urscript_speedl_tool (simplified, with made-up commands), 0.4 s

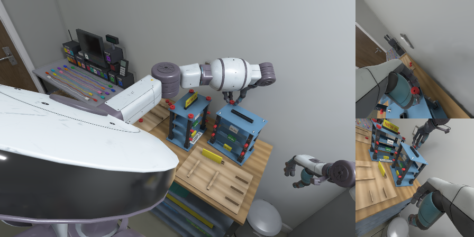R 522 693 415, 0 100 1, -3 -1 100, 31, tips 22 32 153, 33 84 154, 9 83 154. L 342 621 848, 0 100 0, 70 0 -71, 21, tips 21 -36 153, 34 -76 155, 9 -80 154. Base. Camera 890, 3 67 74, 100 -5 0

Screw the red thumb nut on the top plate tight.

right: speedl(in_tool([0.000, 0.000, 0.000, 0.00, 0.00, 0.00]), a=5)
right: rq_move(189)
right: set_thumb([0.000, 0.000, 0.000])
right: set_index([0.000, 0.000, 0.000])
right: set_middle([0.000, 0.000, 0.000])
left: speedl(in_tool([-0.002, -0.002, 0.001, 0.01, 0.00, 1.13]), a=5)
left: rq_move(246)
left: set_thumb([0.002, -0.018, -0.007])
left: set_index([-0.002, 0.005, -0.004])
left: set_middle([-0.001, 0.012, -0.004])
set_base([0.000, 0.000, 0.000])
